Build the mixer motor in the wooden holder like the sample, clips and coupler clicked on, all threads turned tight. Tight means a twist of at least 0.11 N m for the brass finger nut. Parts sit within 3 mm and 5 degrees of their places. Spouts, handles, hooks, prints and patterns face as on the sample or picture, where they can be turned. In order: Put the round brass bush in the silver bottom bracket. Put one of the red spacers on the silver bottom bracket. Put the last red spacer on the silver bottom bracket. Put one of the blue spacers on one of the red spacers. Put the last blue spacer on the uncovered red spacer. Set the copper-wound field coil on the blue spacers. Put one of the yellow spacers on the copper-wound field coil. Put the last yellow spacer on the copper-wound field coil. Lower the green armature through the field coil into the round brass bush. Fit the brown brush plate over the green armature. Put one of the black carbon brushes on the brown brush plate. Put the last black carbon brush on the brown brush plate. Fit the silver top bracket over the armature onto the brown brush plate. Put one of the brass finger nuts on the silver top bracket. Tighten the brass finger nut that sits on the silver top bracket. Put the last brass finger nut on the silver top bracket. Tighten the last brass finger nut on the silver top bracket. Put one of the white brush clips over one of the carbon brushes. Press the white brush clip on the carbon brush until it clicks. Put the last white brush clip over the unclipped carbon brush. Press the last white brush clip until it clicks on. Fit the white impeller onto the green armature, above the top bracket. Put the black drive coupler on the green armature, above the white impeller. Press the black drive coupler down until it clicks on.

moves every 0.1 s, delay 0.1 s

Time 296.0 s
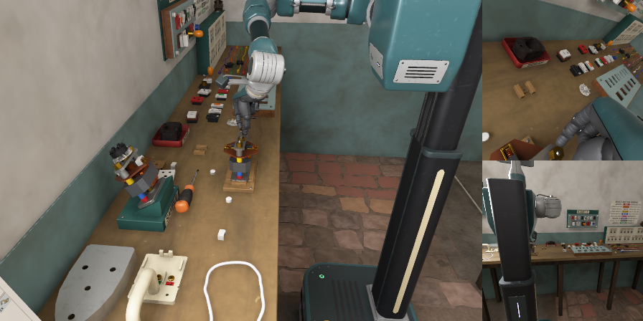C531 R499612480499600500465500594008t515530624i516562625m507545563r490543556l478541551e512535531

R500500499500488500500i499502500m500498507r500499505l500499503
R500500499500466500500m500500505r500497505l501499506e504483511
R501499500501450500500m500501504r500498505l501499504
R502499500501445500500m500501503r500499505l501499504
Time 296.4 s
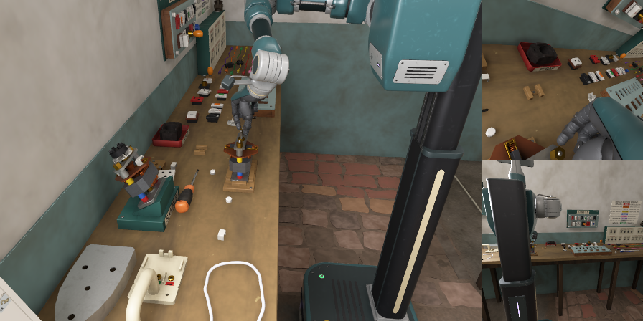C531 R498612480499600499444500583011t515529624i515565625m507543570r490541561l478540555e513532534

R501499499500445500500m500499503r500500502
R501500498500445500500m499500502r500500502
R501500498500444500500m499500502
R502499499500444500500e527493548
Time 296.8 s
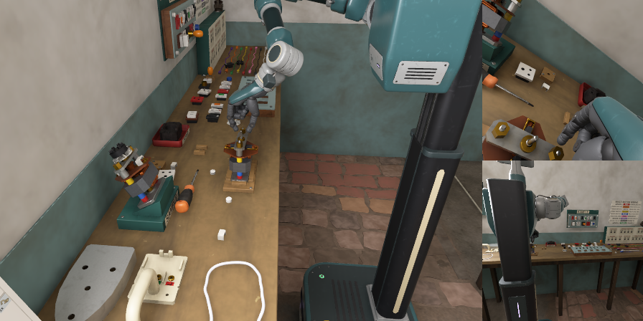C531 R498612480500600500401500516011t515529624i515565625m507543573r490540565l479539559e519523548

R501499499500445500500t500501500i500499500
R501500499499446500500t501506499i501494499m500500499r500500499l500500499
R500500498499453500500t500504500i500496500m501500500r500500501l500501500
R499499498499467500500r500500501l500500501e504474492
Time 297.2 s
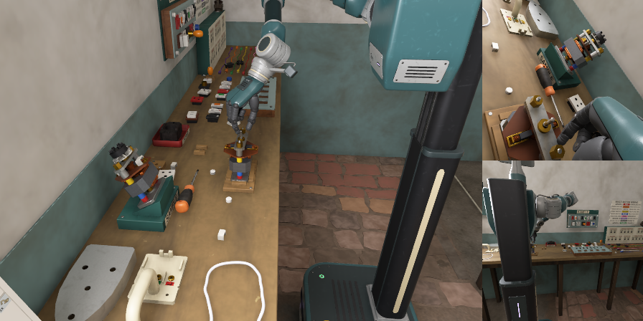C531 R499612480499600500422500438009t515530624i516564625m506543574r490540566l479539559e528517562

R499499498499488499500t500501501i499503500m500500501r500500501l500500501e502498502
R500500499499514499500t500500501
R501500500500532500500t501504499i501495499m499500499r500500499l500500499
R500500500500542500500t501510497i502488498m500500497r500500497l501500497e494536504
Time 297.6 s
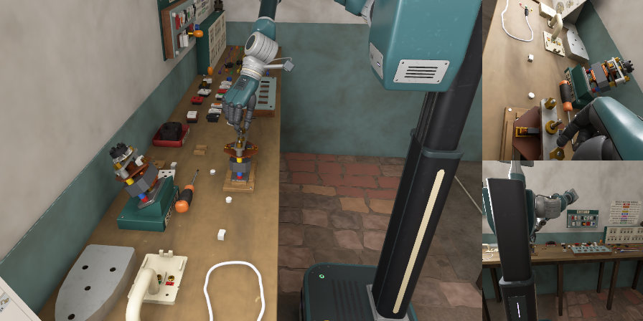C531 R499612479500600499435500424008t515531625i515564625m506543574r490540566l478539560e530517564

R500499499500550500500t501513496i502485496
R500500498500555500500t501511496m500500497r500500497l501501497
R500500499501556500500t501513496i502487496m500500497r500500497l501500497e474521462
R500499499501556500500m500500497r500500497l500500498e474513455
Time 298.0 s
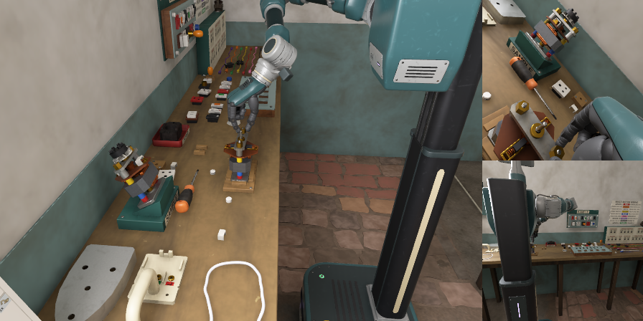C531 R499612480500600498401500484003t515534624i516560625m506544571r490540563l479539557e524531560

R501499499501556500500m500500497r500500497l500500498e477510452
R501500499501556500500m500500497r500500497l500500498
R501500499502556499500
R501500500501548499500t501507498i500494498m500500499r500500499
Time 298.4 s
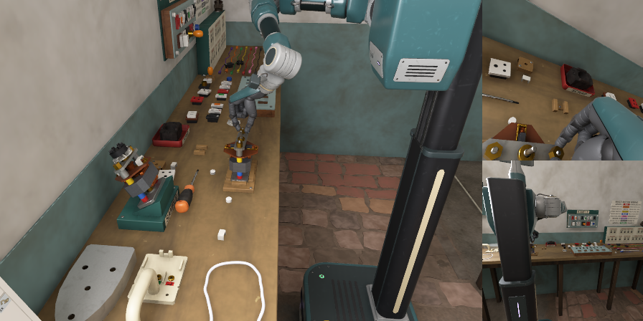C531 R498612480500600498422501563003t515533624i516559625m506544567r490540560l479540554e515537542

R501500499501533500500t501500500i500501500m500500502r500500502l500500501
R501499499501506501500t500499500m500500502r500500502
R501500499501473501500t500499500i500502500
R501500500500451500500t500498500i500502500e504440508
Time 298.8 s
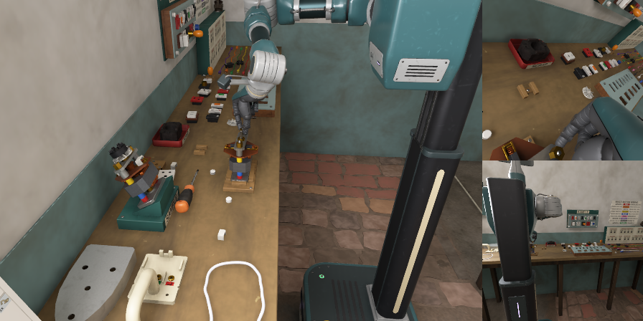C531 R498612480499600499457500590006t515532624i516561625m506544568r491540560l479539554e513543535

R501499500500444500500t500497500i500503500e509444518
R501498499501444500500i500503500
R501500499501445500500l500500501
R501499499500445500500i499502500m500500502r500500502l500500502
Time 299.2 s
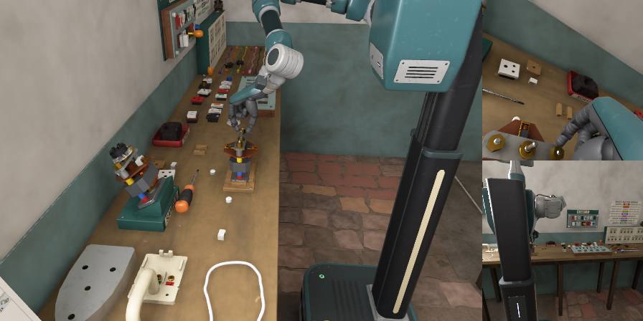C531 R499612480499600500406499535010t514529624i516563625m506544568r491540561l479539554e517525544

R501500498500444500500m500499503l500500503e526491545
R501499498500445500500t501503500i499498500m500500505r499501505l500500504
R500499498499447500500t501508498i500493498m500500502r499501502l500500502
R500499498499454500500t500505500i500496500m500501503r500500503l500500502
